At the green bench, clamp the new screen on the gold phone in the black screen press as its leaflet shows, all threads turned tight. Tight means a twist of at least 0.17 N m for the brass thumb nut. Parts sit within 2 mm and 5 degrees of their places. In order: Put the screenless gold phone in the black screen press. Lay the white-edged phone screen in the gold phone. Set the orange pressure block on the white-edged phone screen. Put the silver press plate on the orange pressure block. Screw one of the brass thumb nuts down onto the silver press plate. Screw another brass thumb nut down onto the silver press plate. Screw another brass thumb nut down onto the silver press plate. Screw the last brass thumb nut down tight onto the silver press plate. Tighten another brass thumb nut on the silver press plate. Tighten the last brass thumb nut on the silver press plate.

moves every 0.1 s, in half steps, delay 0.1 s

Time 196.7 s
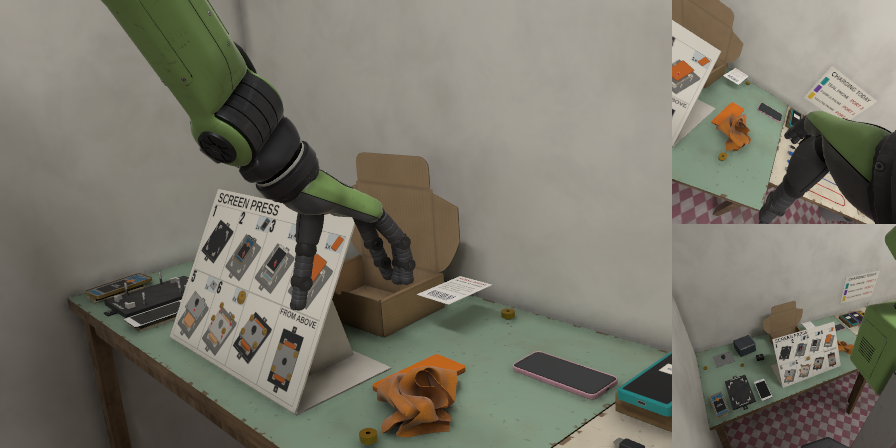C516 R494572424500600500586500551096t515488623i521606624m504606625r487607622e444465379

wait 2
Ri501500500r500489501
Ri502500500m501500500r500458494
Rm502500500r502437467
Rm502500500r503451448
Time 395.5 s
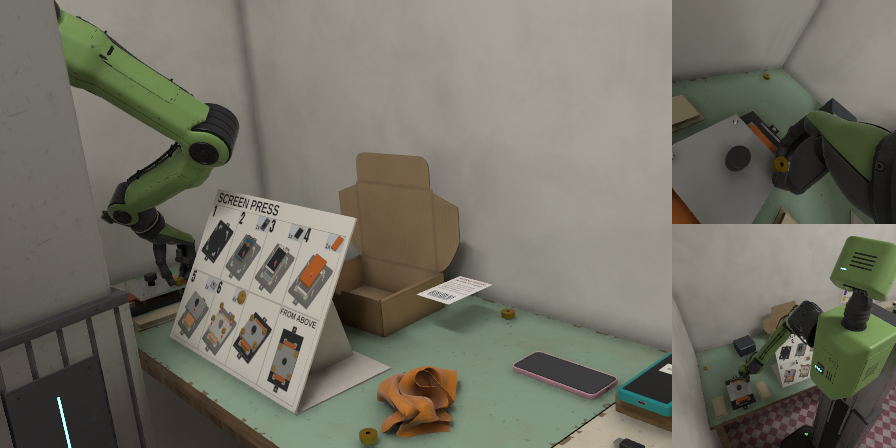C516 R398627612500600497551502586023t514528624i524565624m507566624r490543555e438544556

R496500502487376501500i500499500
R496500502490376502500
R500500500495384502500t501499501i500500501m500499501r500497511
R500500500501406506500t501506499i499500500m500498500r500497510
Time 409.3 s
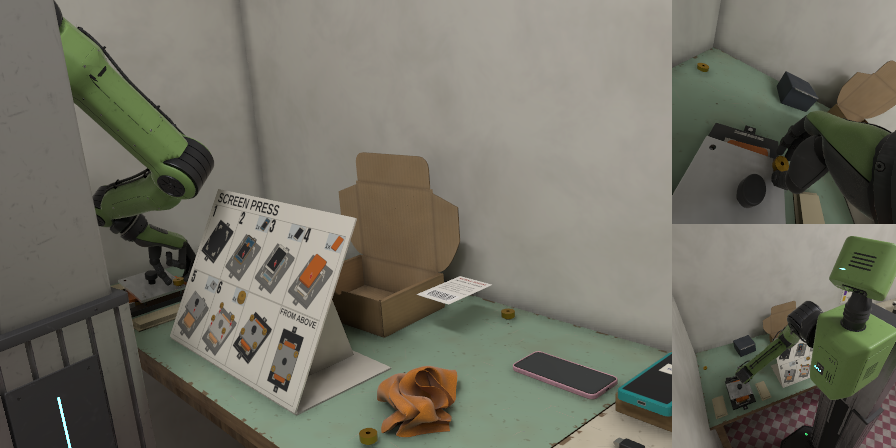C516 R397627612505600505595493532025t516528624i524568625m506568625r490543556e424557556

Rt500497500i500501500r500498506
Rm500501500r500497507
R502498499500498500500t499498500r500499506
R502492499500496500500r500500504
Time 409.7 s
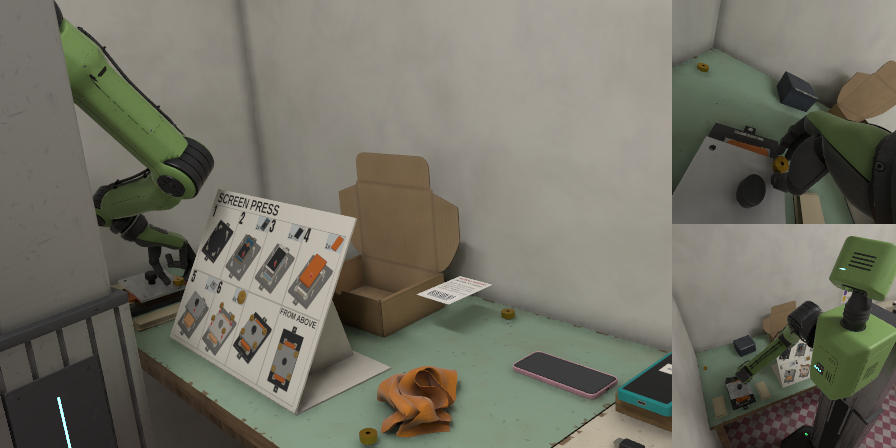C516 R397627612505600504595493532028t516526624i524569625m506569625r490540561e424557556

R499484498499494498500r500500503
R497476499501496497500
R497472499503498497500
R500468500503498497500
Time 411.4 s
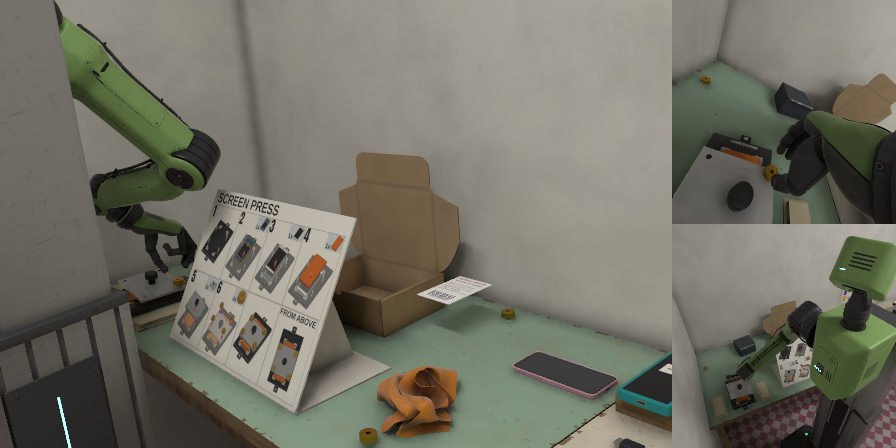C516 R398619612508599507593490535030t515525624i524569625m506569625r490540566e427554557

R500522500497500503500t501506499i499497499m500497499r500500498
R500528500t500502500i500499500m500499500r500501500
R500528500497500503500t500499500r500500501
R500524500r500500501
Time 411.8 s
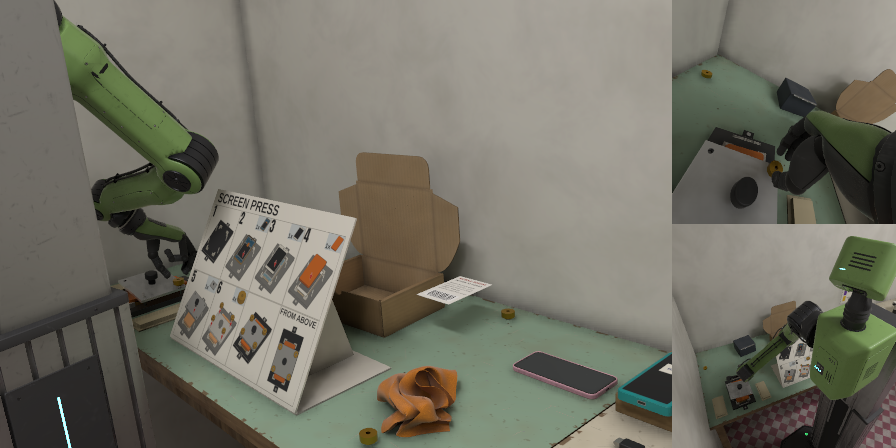C516 R398624612506600505593493535026t515527624i524568625m506568625r490540566e426556556

R500518500499500503500t500502500i500496500m500496500
R500512500t500503501i500495500m500495500
R500508500498492501500
R501504502494452505500t500499500i500499500m500499500
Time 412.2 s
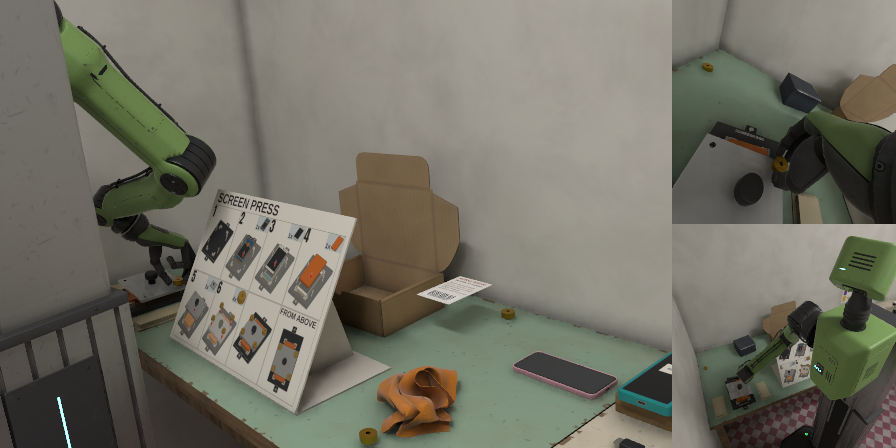C516 R398627612505600504593494537021t515529625i524565626m506565626r490540566e425556555

R503502503489408509500t500504499i499497499m500498499r500500499
R503500501488384508500t501509497i499495498m500495498r500500497
R502498499487380506500t501513496i499494498m500494497
R498498501488378503500t500514496i499494498m500494498r500500497
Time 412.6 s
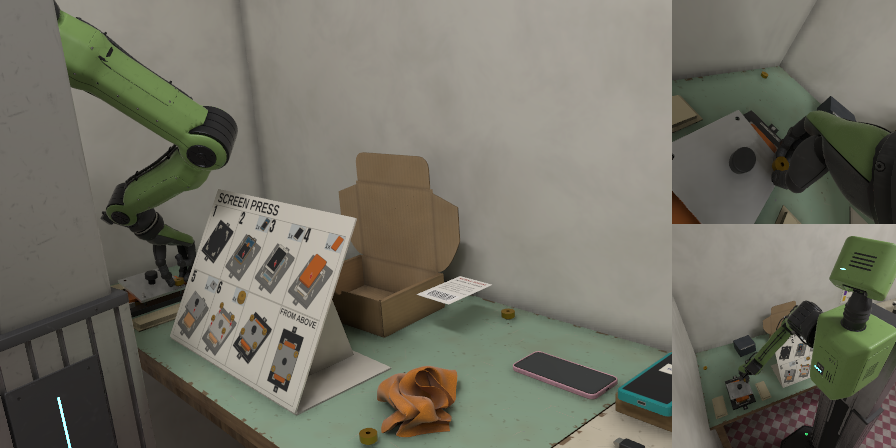C516 R398627612500600497554502584019t517530624i523563625m506563625r490540564e437545555

R498498501488378503500t499514496i499493498r500500497
R498498501490378502500t499515495m500494498
R498498501493382503500t499513496i499494498m500495498r500500497
R497500499500402504500
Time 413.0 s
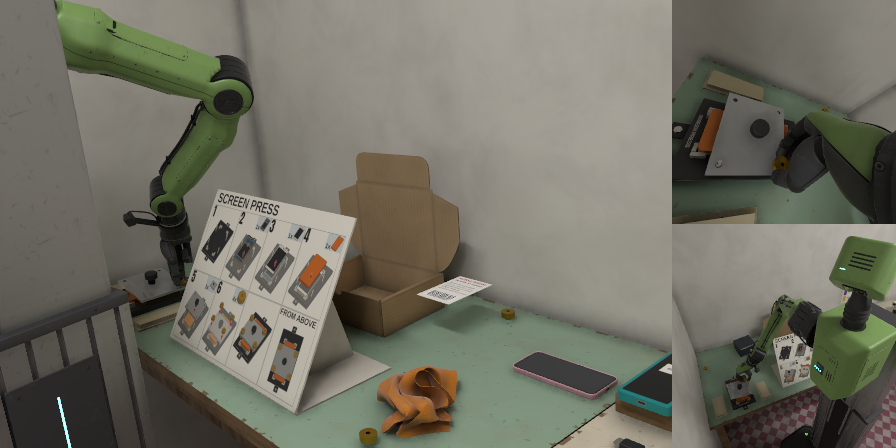C516 R398627612504600491471510595018t517530624i523563625m506563625r490540561e447524566

R499500498503424507500r500501497
R501500497507438510500
R503498497509444511500
R502498499508466507500t498508498i500497500m500498500r500501498
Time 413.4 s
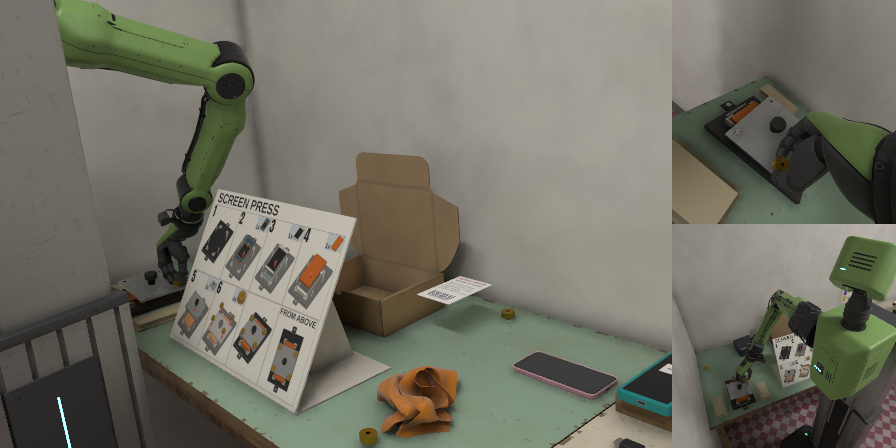C516 R398627612502600497425504566018t516530624i523562624m506563624r490541557e447518571

R502498499503486503500m500498499
Rr500501499
Rt498507498r500501500
R498500501497506499500t499505498i500497499
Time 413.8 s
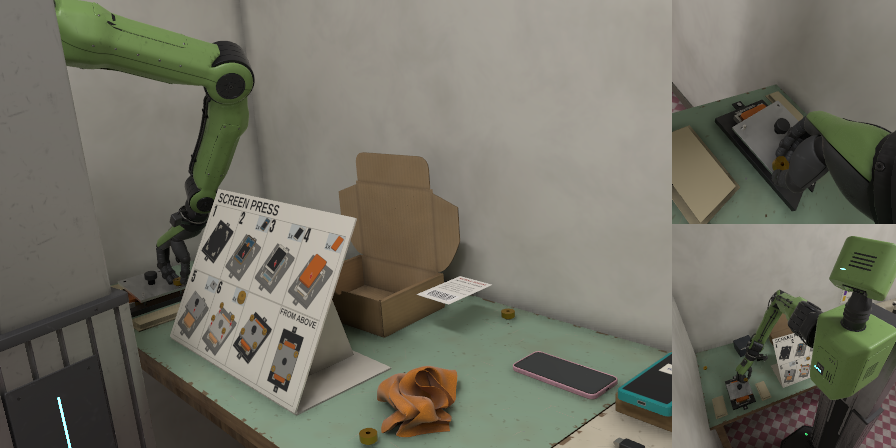C516 R398627612500600500418500558018t516530624i524563625m506564625r490542556e447518571

R496502502494524496500t500502500i500499500m500499500
R496502502491546491500t500499500i500501500m500501500r500499500
R496500502491558489500t500498500i500503500m500503500
R499496503492566493500
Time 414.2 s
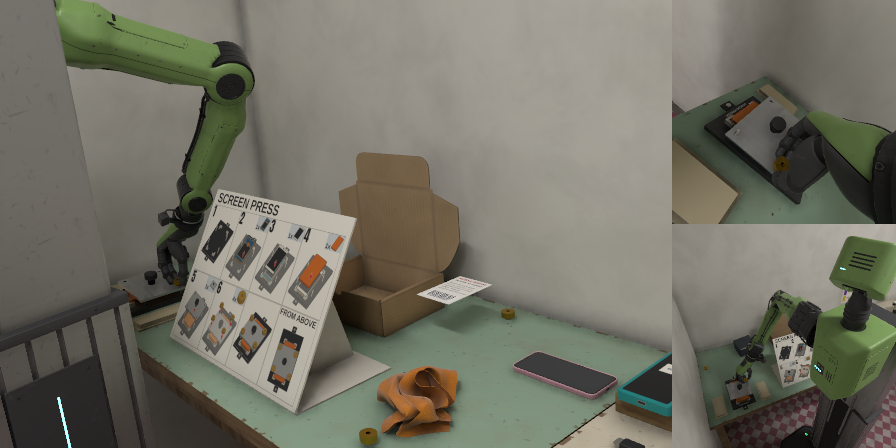C516 R398627612504600495433506574021t515528624i524563625m507565625r490542556e447518571

R499498503498588495500
R500500500503610497500
R501500497508620499500
R501500497511622500500t501500500i500502500
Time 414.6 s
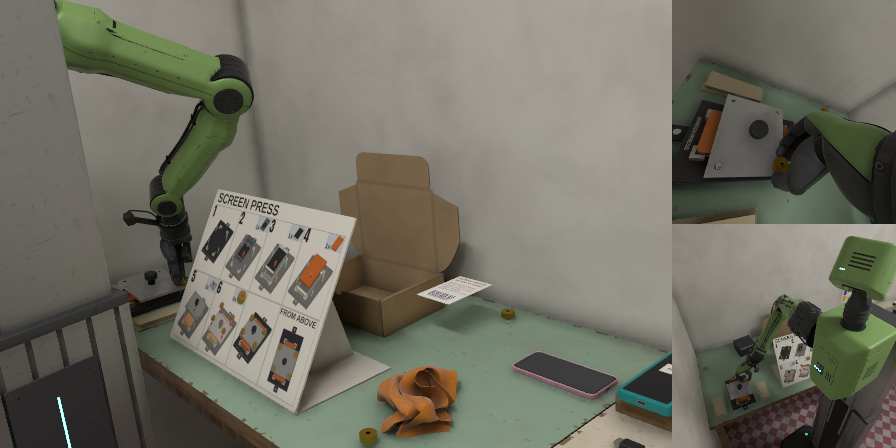C516 R398627612502600492493508599024t515527624i524565625m507567625r490542556e447524566

R497502499512622497500i500502500r500499503
R497502499511624495500t500503500i500497500m500497500r500498510
R496498500512624492500i499498500m500499500
R495496498513608490500t500514496i499493498m499494498r500500504
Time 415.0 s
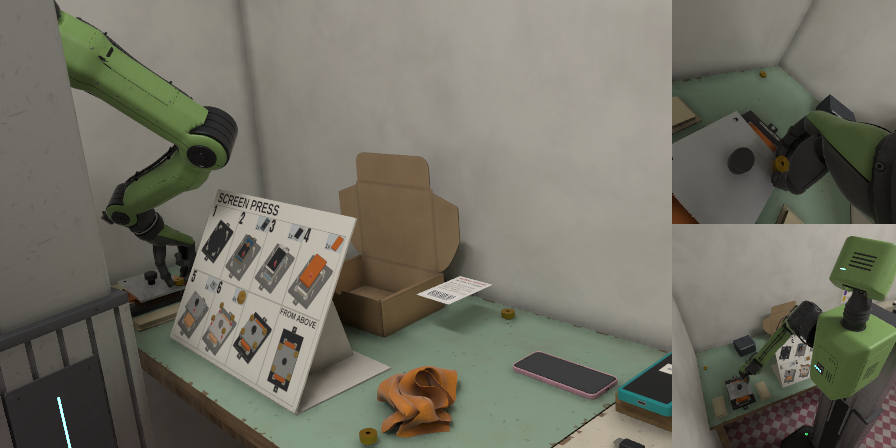C516 R398627612500600500572500569022t516528624i524565625m507565625r490540563e437545555

R498498501503526497500t500501500i500499500m499500500r500500502
R503500501491436504500t501509498i499494499m500494499r500500499
R505500502488386508500t502518494i498489497m500489496r500500497
R504500500487376506500t502525491i498488496m500488495
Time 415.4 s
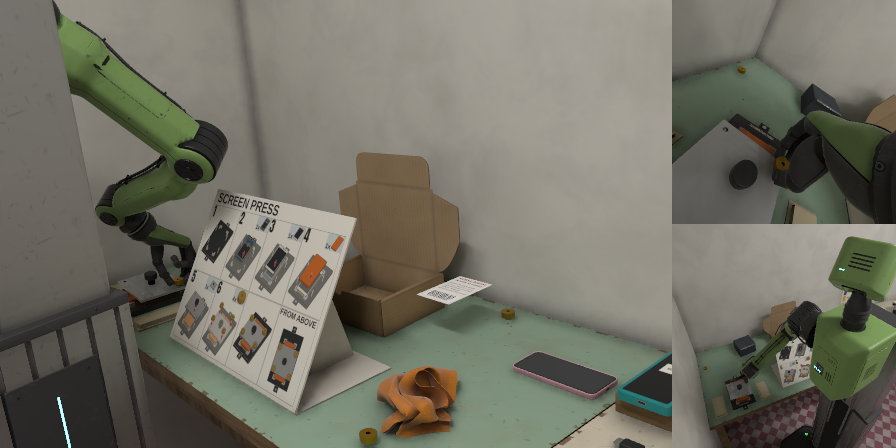C516 R398627612501600500573500568018t517531624i523563625m506564625r490540565e432551555

R501500502488374503500t499522492i499491497m500491496r500500497
R499500503487374501500t498520493m500492497r500500497
R499500503489374500500t497518494i499493498m500493498
R500500500493378503500t497516495i499495499m500494498r500501497
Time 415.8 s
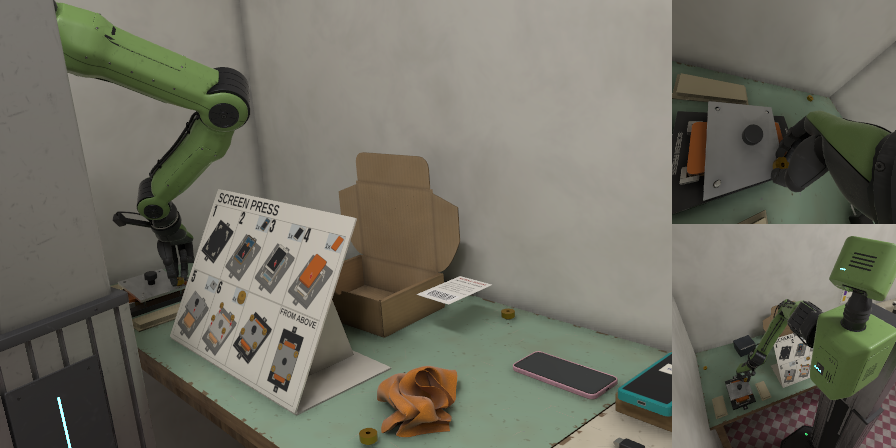C516 R398627612502600492494508600016t518531624i524561624m506563624r490540560e446530562

R500502500498398505500t497514495i499496499m500495498r500501497
R502502499503420507500t496512496i499497499m500496499
R503502501509434509500t496510497i500498499m500497499r500501498
R504500500510446508500t498508498i500499500m500498500r500501499
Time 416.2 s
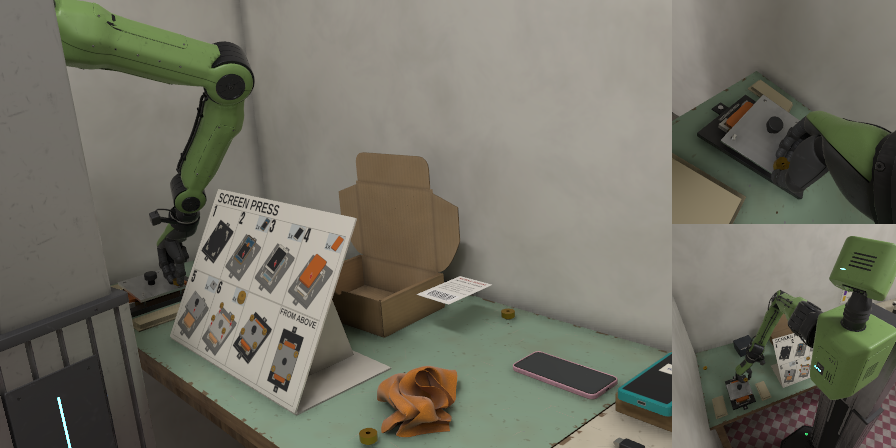C516 R398627612503600494434507575017t516530624i523561625m506563624r490541557e447519571

R503500501503486503500t500503500i500499500m500499500r500500501
R500502504493530494500t501499500i499500500m500500499
R500500504491556491500t501498500i500502500m500501500
R501498502493566490500m500502500
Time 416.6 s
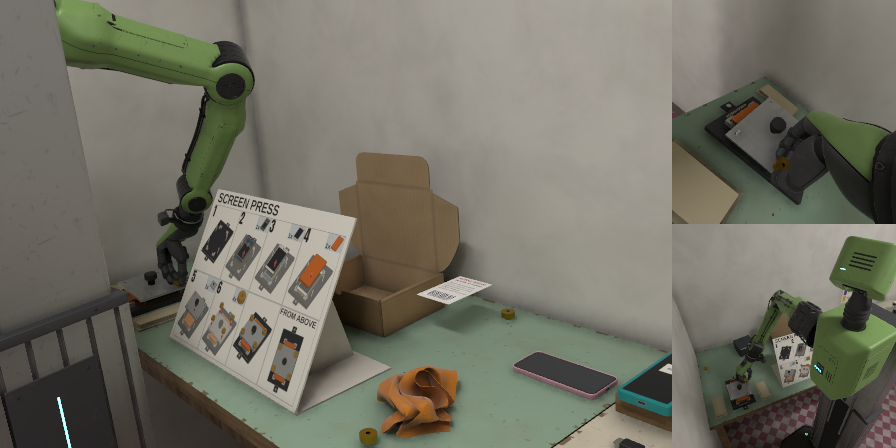C516 R398627612503600495433506574020t516528624i523563625m506564624r490541558e447518571

R500498500498586495500
R500498500503608497500m500500499
R500500500508622499500
R501500497511624500500
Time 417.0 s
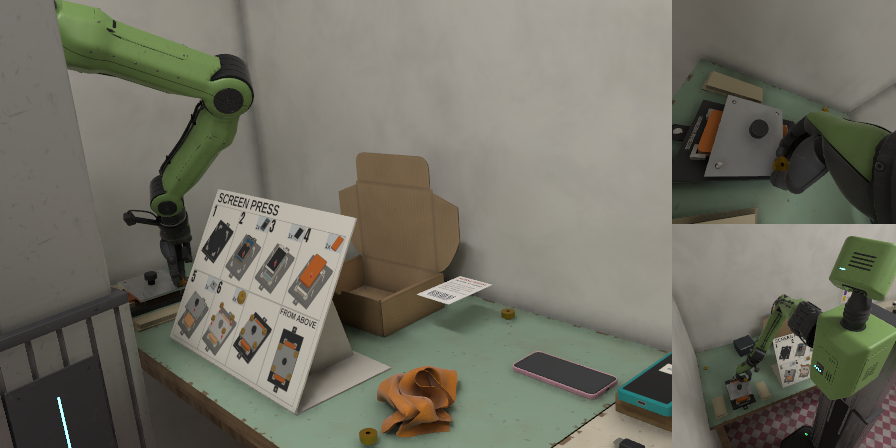C516 R398627612502600492493508599022t517528624i524564625m506565624r490541558e447524566

R499502498512622497500t500499500
R497500499513622494500t498503500i500501500m500503501r500499508
R497498499514624492500t499507499i499498500m500500501
R497498499510608489500t500518495i499492498m500494499r500500503
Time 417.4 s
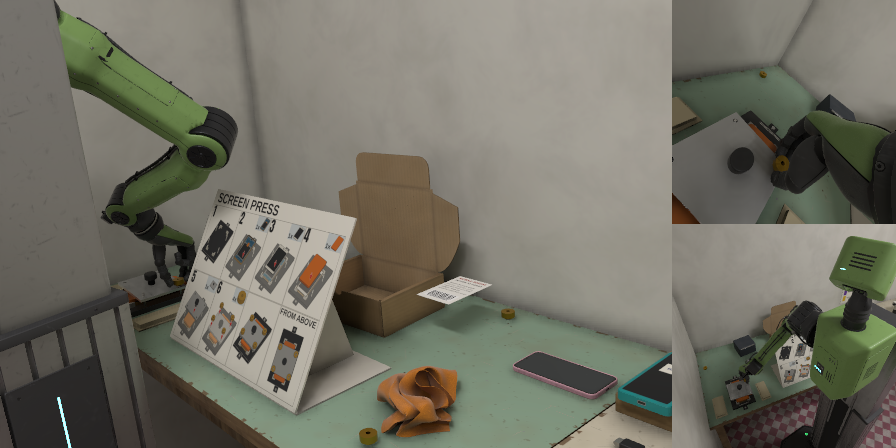C516 R398627612499600500572500569022t516529624i524566625m506567624r490540562e437545555

R500498500502526495500t502526490i498486496m500488496r500500497
R503500503493436503500t503520492i498488496m500491496r500500497
R506500504488386508500t503519493i498487496m500489496r500500497
R503500503487374506500t503519493i499489497m500492497r500500497
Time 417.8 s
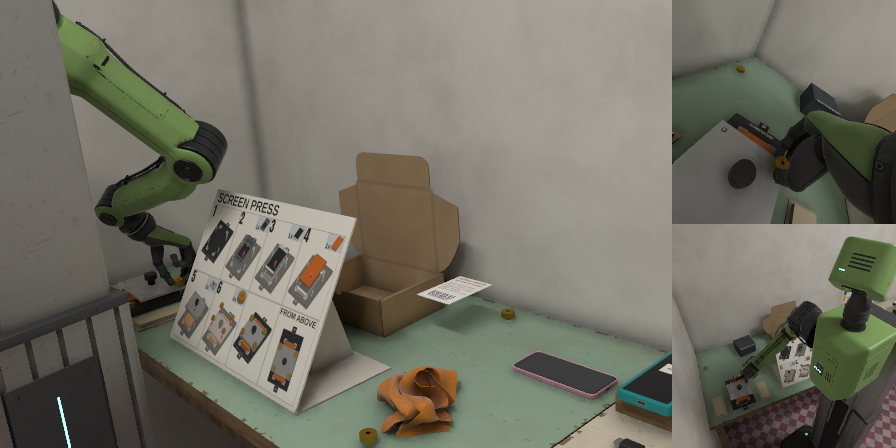C516 R398627612501600500574500568017t516532624i523563625m506564624r490540562e432551554

R500500504488374503500t501519493i499491497m500494498
R497500503487374501500t500517495i499492498m500496499r500501497
R497498503490372502500t500515495i499494498m500497499
R498498501493376503500t500514496i499495499m500498500r500501498
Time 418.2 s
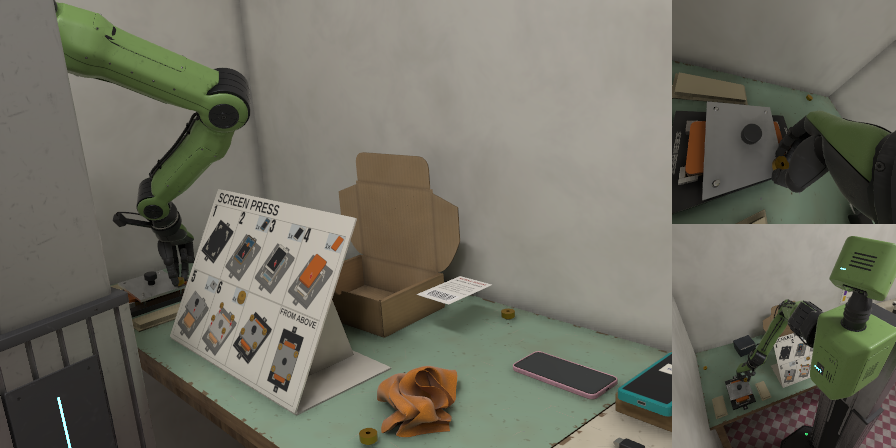C516 R398627612502600492495508600017t516531624i524562625m506563624r490541558e446530562

R498500501498398505500t500513496i499496499m500499500r500501499
R499502498503420507500t500511497
R499502498509432509500i499496499m500499500r500501499
R502498499511440510500t500510497i499497499
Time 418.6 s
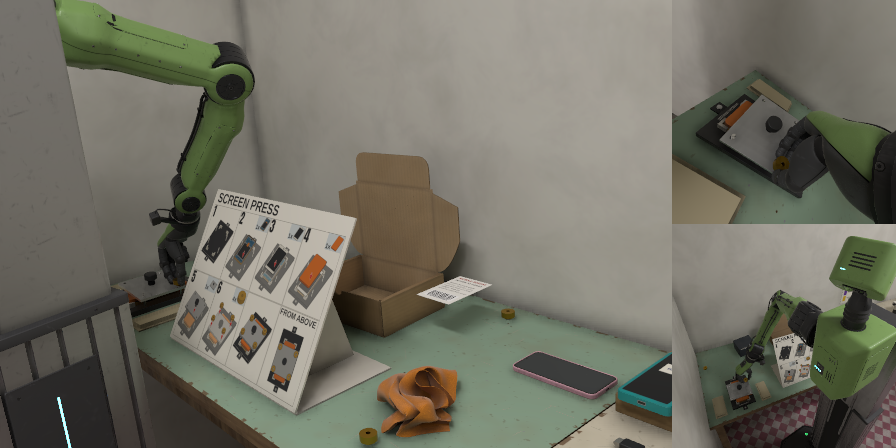C516 R398627612504600494434507575018t516530624i524562625m506563624r490542556e447519571

R502498499508460507500
Rt500511497
Rt500512497i499495499m500498499
Rt500513497i499494499m500497499
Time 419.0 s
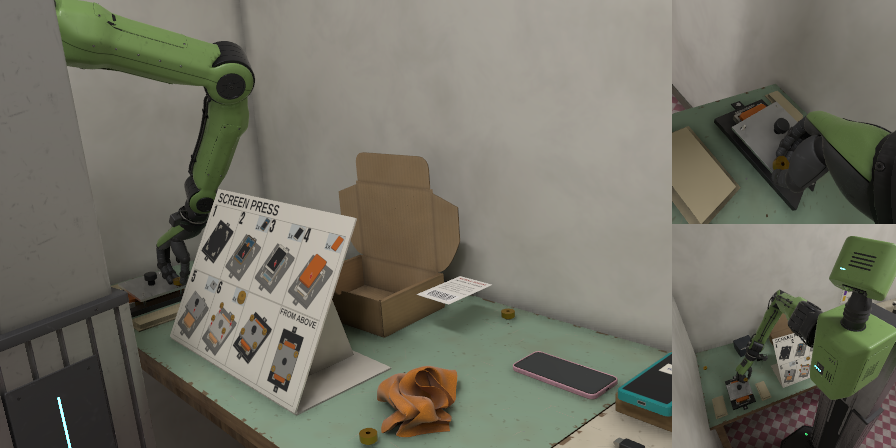C516 R398627612500600499419501559018t516531624i523563625m506564625r490543556e447518571

Rt500510497i500496499m500498499
Rt500503499i500498499m500499500
Rt500499500i500501500m500501500
Rt500498500i500502500m500502500
Rt500498500i500502500m500502500
hold
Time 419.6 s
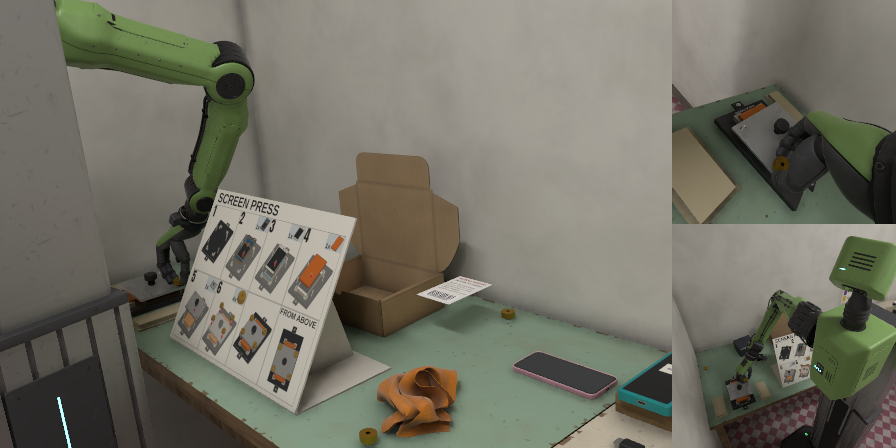C516 R398627612500600499419501558023t516528624i524565625m506565625r490543556e447518571

hold
hold
R498502501494524496500
R496502502490548492500
R496500502491560489500r500499502
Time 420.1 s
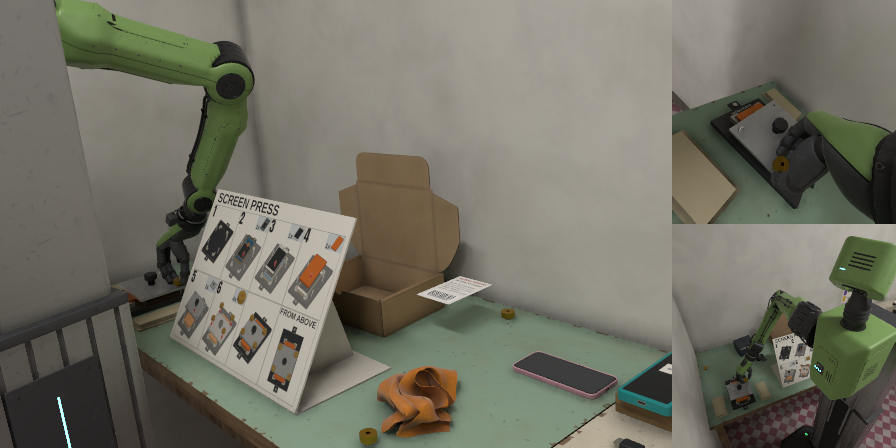C516 R398627612502600497426504567024t516527624i524566625m506566625r490543556e447518571

R500496500493566490500i500501500
R501498502498586495500
R500500500503608497500i500501500m500501500r500500502
R501500497508620499500t499499500r500499504
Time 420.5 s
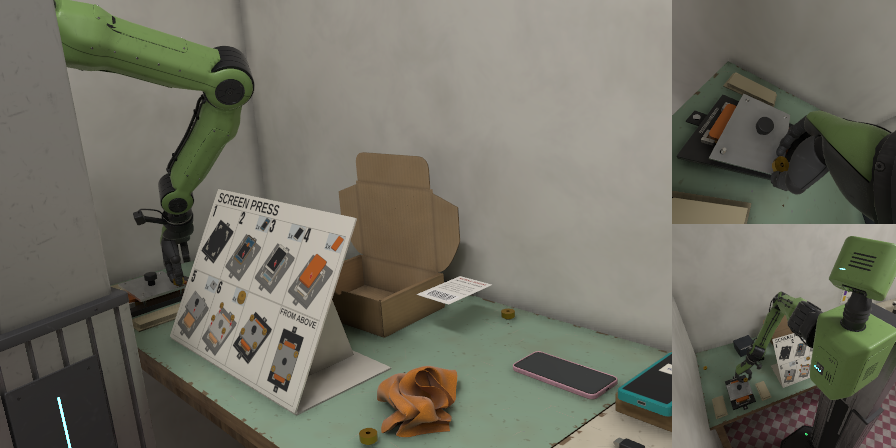C516 R398627612503600491472510595024t516527624i524566625m506566625r490542558e447521569

R500500496511622500500
R497502499512624497500r500499504
R496502502513624494500t499504500i500497500m501497500r500499505
R496498502514624492500t500504499i500499500m500499500
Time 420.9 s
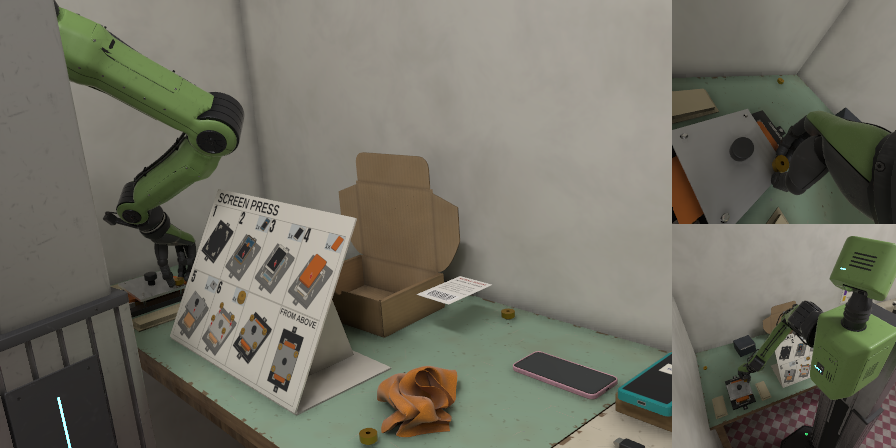C516 R398627612499600498555503583025t515527624i524566625m506567625r490541563e441540557

R497496499513608490500t501515496i499494499m500494498r500501500
R500498500503526497500t503524492i498489497m499489496r500500497
R503500501491436504500t502523492i498488496m500487495r500500497
R505500502487386506500i498487495m500486494r500500497
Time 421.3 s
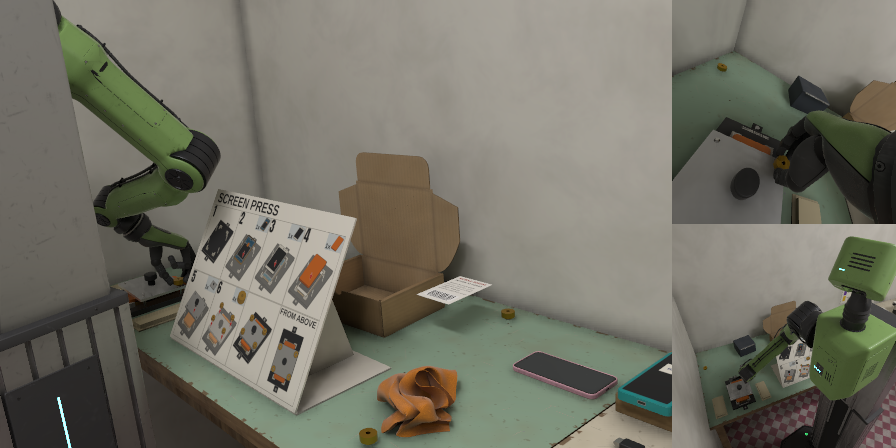C516 R397627612502600502586497552017t516533623i523564625m505565625r490540563e428554555

R505500502487376506500t501520492i499489496m500488495r500500497
R501500502488374503500t499519493i499491497m500491496
R499500503487372501500t498519494i499493499m500493498r500501497
R499500503489372500500t497518494i499494499m500494498
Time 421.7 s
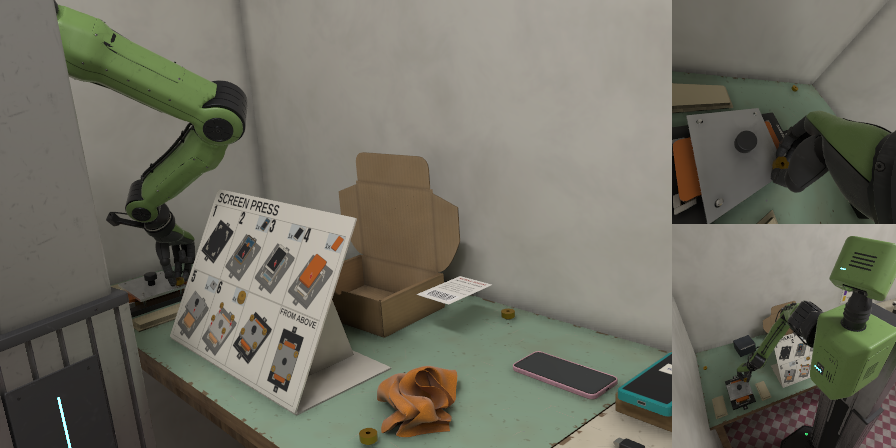C516 R398627612501600494517506598017t518531624i524562624m506563624r490540560e444535559

R500498500493378503500t497517495i499495499r500501497
R500502500498398505500t497514495i499496498m500495498r500501498
R500504500503420507500t497512496i499497499m500496499
R502502499509434509500t497511497i500498500m500497500r500501499
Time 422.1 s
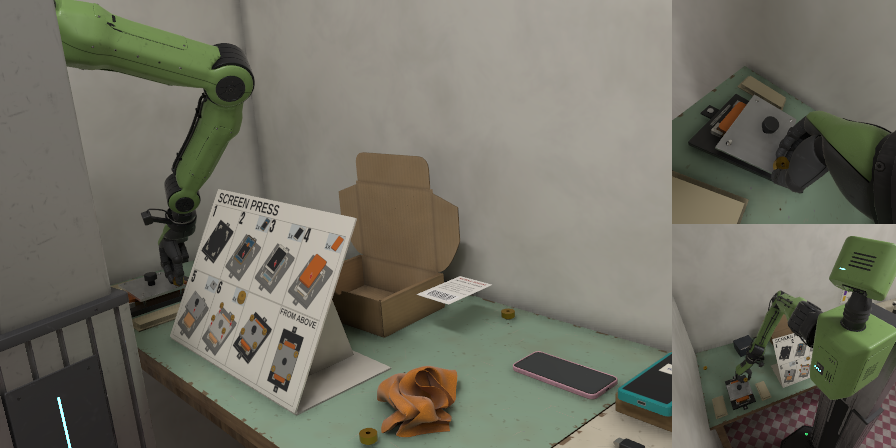C516 R398627612504600493443508582017t516530624i523562624m506563624r490542556e447519570

R504498500510444508500t498509498i500499500m500498500
R503500503503484501500t500503499i500499499m500499499
R500502504493530494500t501499500i500500499m500500499r500499501
R500500504491556491500t500498500i500502500m500501499
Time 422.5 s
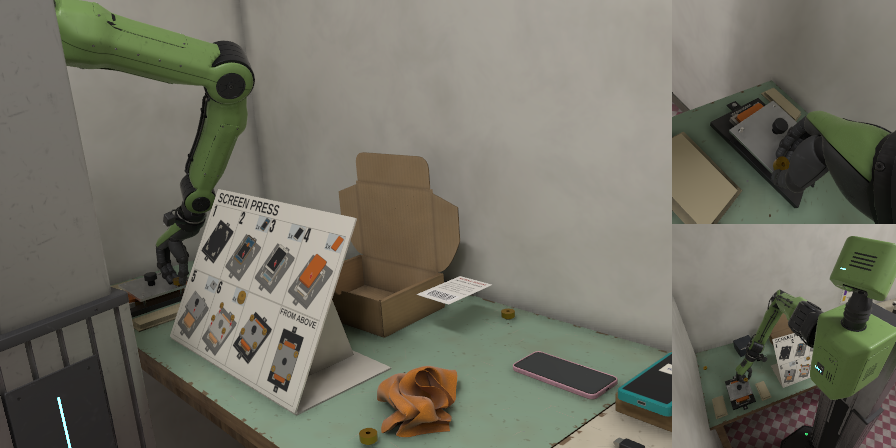C516 R398627612502600497426504567019t516529624i524562624m506564625r490543556e447518571

R501498502494566492500
R500498500498586495500t500499500m500501500
R500498500503608497500
R500500500508620499500
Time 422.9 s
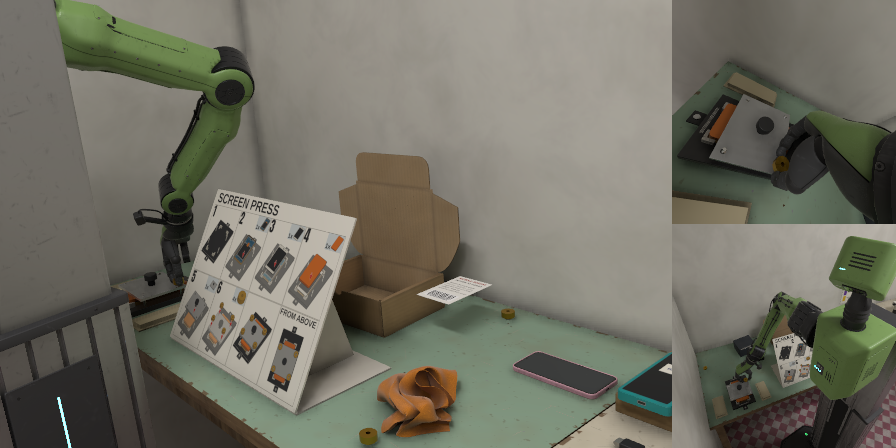C516 R398627612503600491472510595023t516527624i524564625m506565624r490542557e447521569

R501500497511624500500
R499502498512624497500r500500501
R497500499513624494500t499504500i500502501m500498501r500498509
R496498500512622492500t499505499i499500500m500500501
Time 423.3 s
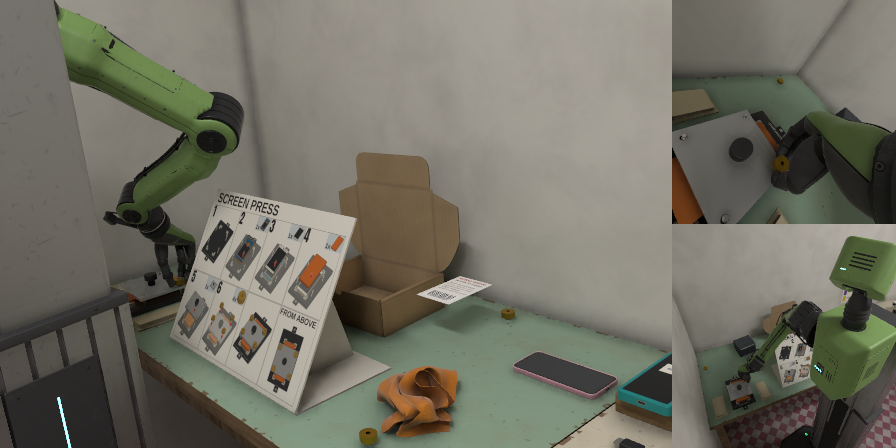C516 R398627612499600498555503583023t516527624i524565625m506565624r490542558e441540557

R497498499511608491500t500514496i499494498m500495498r500500504
R500498500502526495500t502521493i499489497m500491496r500501498
R503500503493438503500m500490496r500500497
R506500504488386508500t503519493i499489497m500489496r500500497
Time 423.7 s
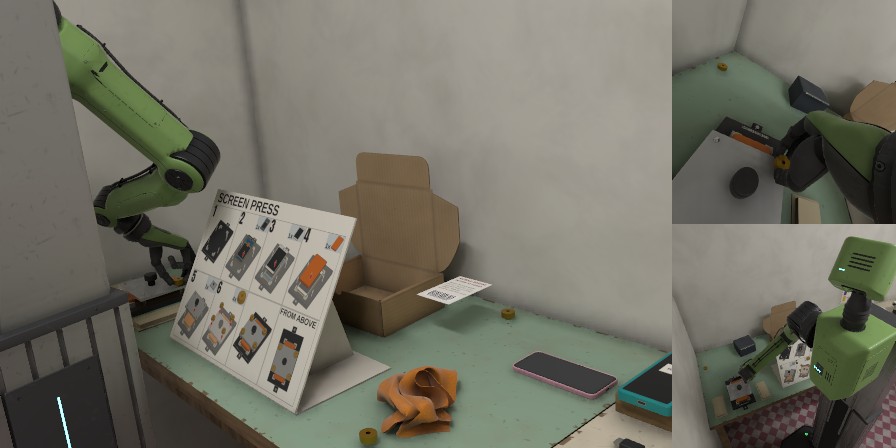C516 R397627612502600502586497552017t515533623i524564625m506565625r490541563e428555555

R503500503487374506500i499491497m500492496r500500497
R502500504488374503500t501518493i499493497m500494497
R498498505487374501500t500517494i498494498m500496498r500501497
R497498503489374500500t499516495i499495499m500497499
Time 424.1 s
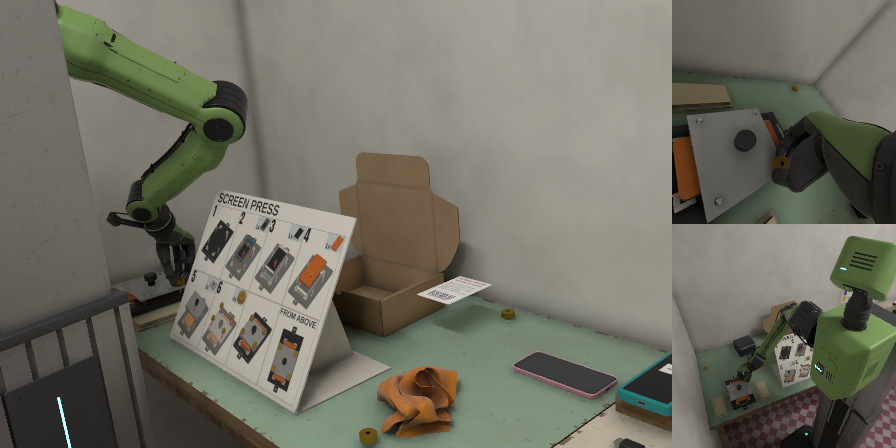C516 R398627612501600494517506598017t517531624i524563624m506563624r490541559e444535559

R498498501493376503500t499518494i499495499r500501498
R498500501498398505500t500517494r500501498
R498502501503420507500
R500500500509434509500t500515495r500501499
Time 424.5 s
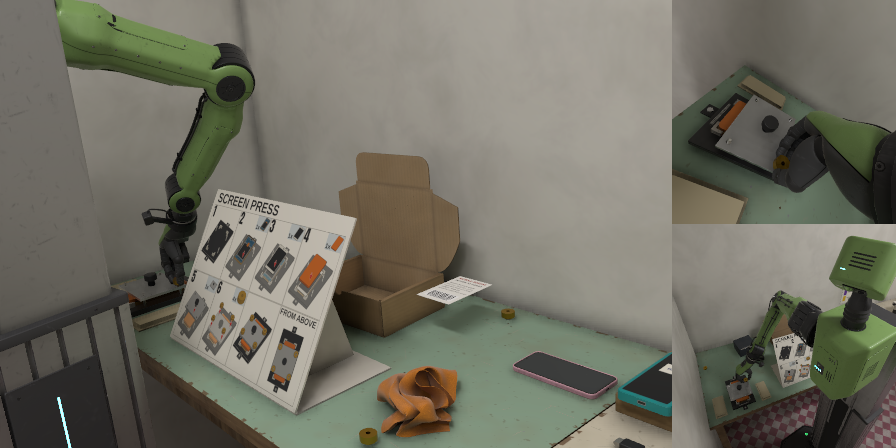C516 R398627612505600493444509582017t516531624i523563624m506563624r490542556e447519570

R502498499511440510500t500516494
R502498499508460507500t500517494
R500498500
hold
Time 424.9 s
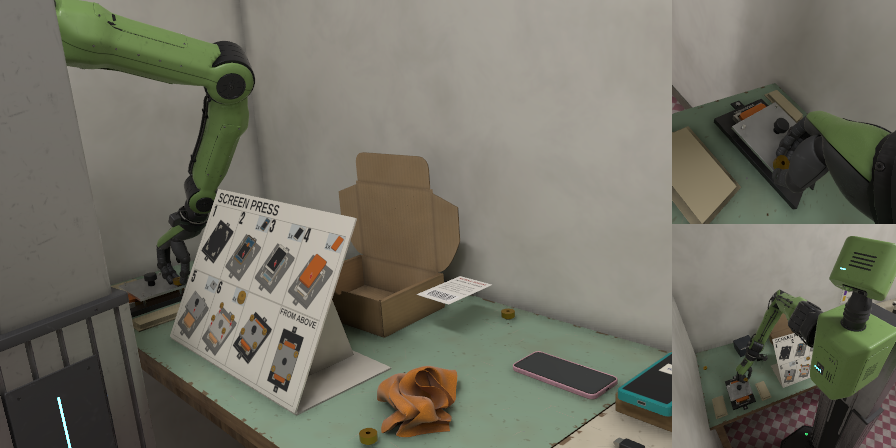C516 R399627612500600499419501559017t516532623i524564625m506564624r490543556e447518571

hold
R497502503496522495500t500508498i499497499m500497499
R495502504491546491500t501500500i500499500m500499500
R495498504489560490500t500499500i500502500m500501500
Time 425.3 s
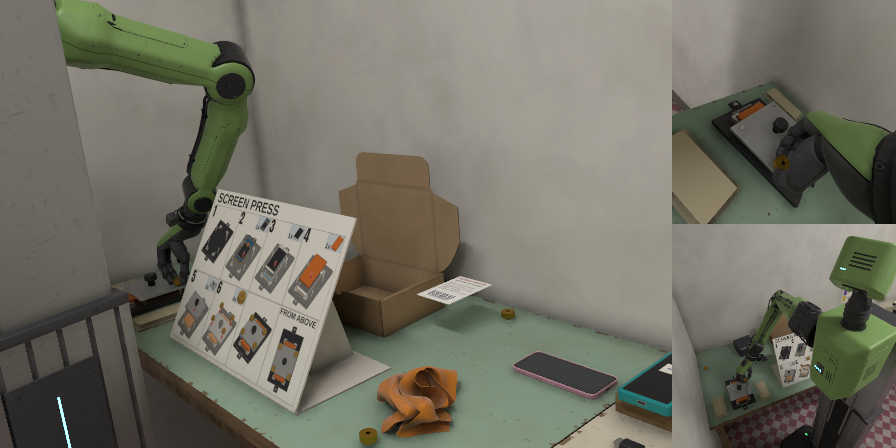C516 R398627612502600497425504566018t515531623i523564625m506564624r490543556e447518571

R499496503492566493500t501500500m500502500
R499498503498588495500
R500500500505610496500
R499500498508622499500t501502499i500499500m500499500
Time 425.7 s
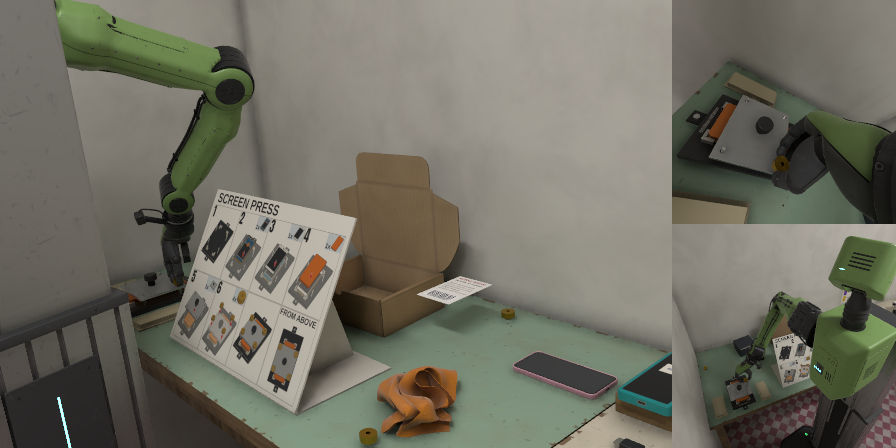C516 R398627612503600491472510595023t515528624i524566625m506566624r490543556e447520569

R499500498511624500500m500499500
R497502499512622497500t501502499
R498502501511622495500t500497501i500502501m501498501r500497510
R498498501514624492500t500504500i500499500m500499500
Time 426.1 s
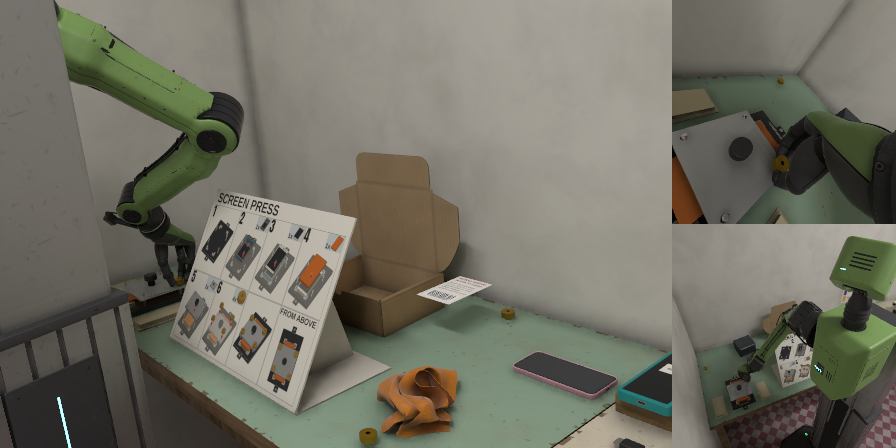C516 R398627612499600498555503583021t516529623i524566625m506565624r490543556e441540557

R496496500513608490500t501517495i499492498m500493497r500499505
R497498499503526497500t503530488i498485495m499488494r500501498
R503502503491438504500t503527489m499487494r500500497
R506500504487386506500t504524491i498486495m500486494r500500497
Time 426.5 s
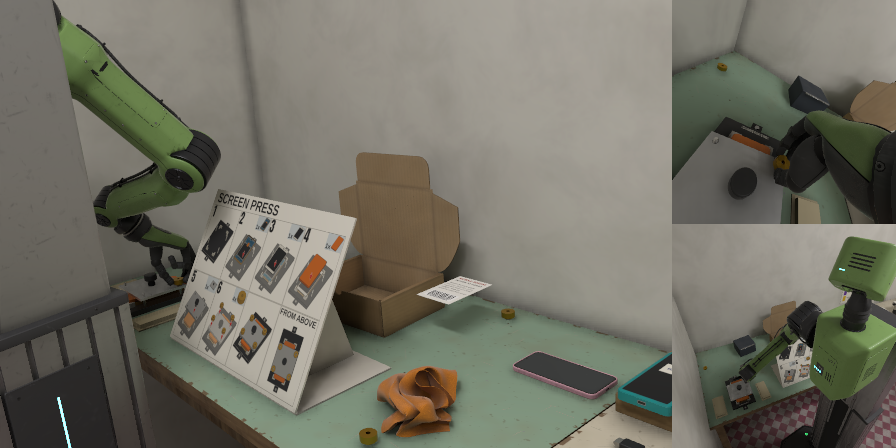C516 R398627612502600502586497552017t515533623i524564625m506564624r490541563e428554555

R503500503487374506500t503523491i498488496m500488496r500500497
R502500504488374503500t502522492i499490497m500491497
R499498503487374501500t501520493i499492498m500493498r500501497
R497500503489374500500t500517494i499493498m500495498
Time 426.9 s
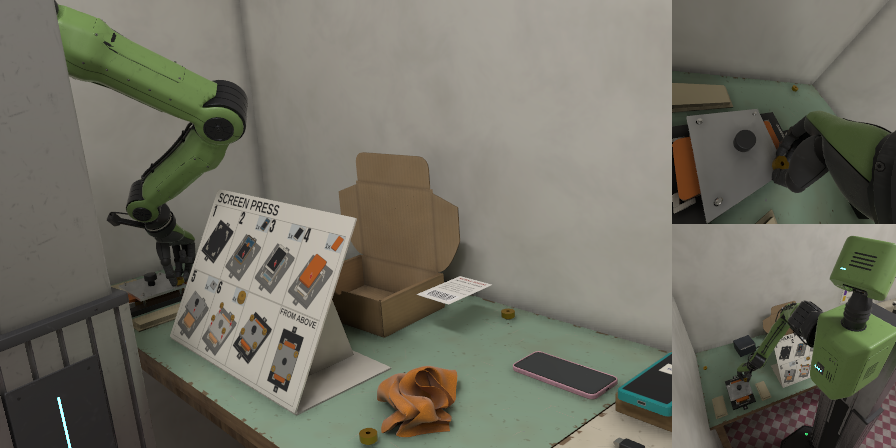C516 R398627612501600494517506598017t516531624i524563624m505562624r490541559e444535559

R498500501493378503500t500515495i499495498m500496498r500501498
R498500501498398505500t499513496i499496499m500497499r500501498
R500502500503420507500t500512496
R501502497509434509500t500514496r499501499
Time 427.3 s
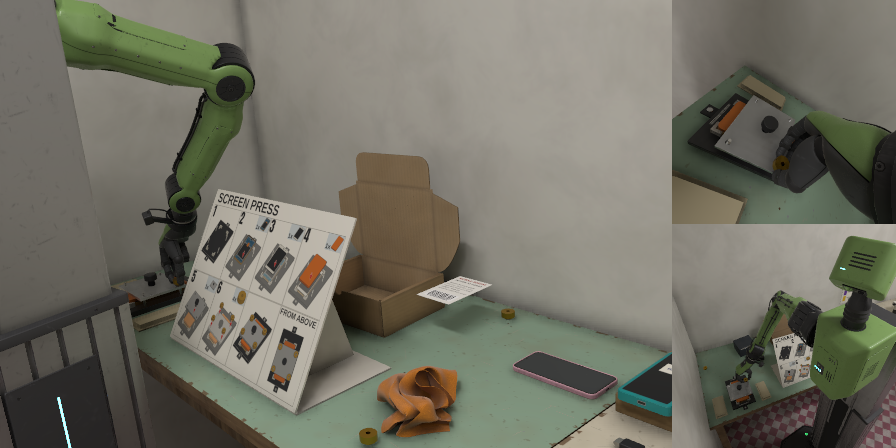C516 R398627612505600493443509582018t515530624i524563624m505562624r490542556e447519570

R503498497511442510500t500512497i499497499r500501500
R504498498508462507500t500504500i500499500m500499500r500500501
Rt501499500i500501500m500500499
R500500500t500497500i500502500m500502500r500499500
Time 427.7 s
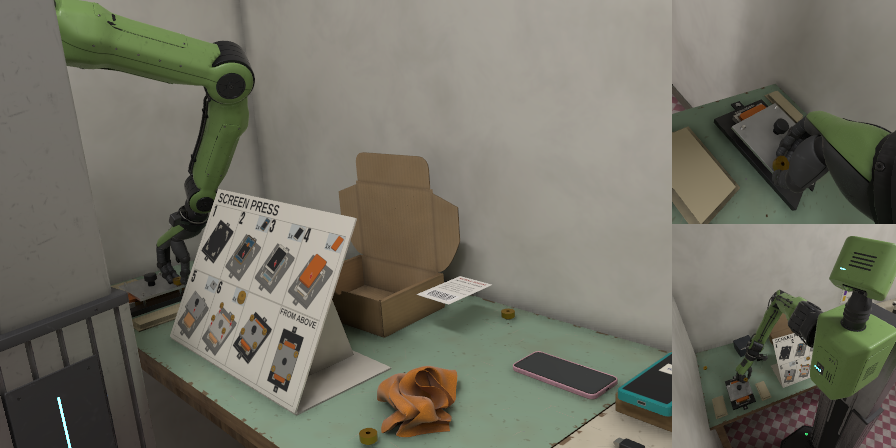C516 R398627612500600499419500558019t515530624i524564625m505563624r490543556e447518571

hold
Rt500499500m500501500
Ri500498500
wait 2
R500494500497498499500t500498500i500501500m500502500
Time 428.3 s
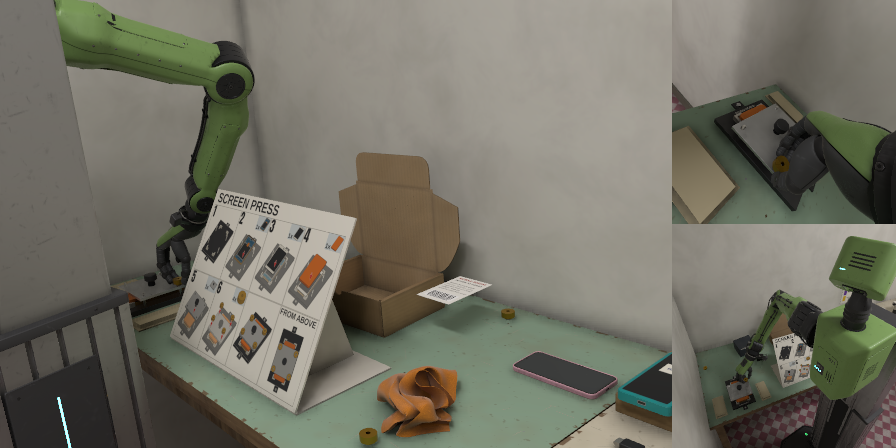C516 R398627612500600499419500558023t515527624i524564625m505565624r490542556e447518571

R500486500495494498500i500502500
R499476503489490496500i500502499
R497470503486486498500
R498468505481482502500t500499500i500501500m500501500r500499504
